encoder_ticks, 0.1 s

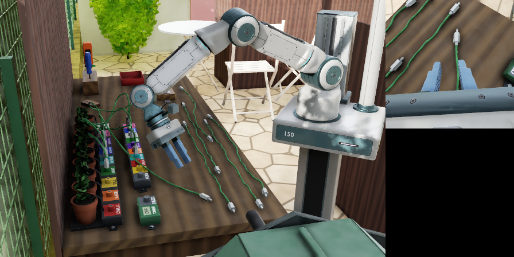R joints 37 57 -10 73 40 80 38, 548 -289 86, 10 62 -78, 99 -16 0, 29. Torso joints 562. Base. Camera 1598 255 699, -83 -40 -39, -44 90 0
2471,2693,1938,2877,2501,2961,2476,29,562,0,0,2048

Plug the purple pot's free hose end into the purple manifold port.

2483,2713,1968,2900,2564,2940,2494,29,562,0,0,2048
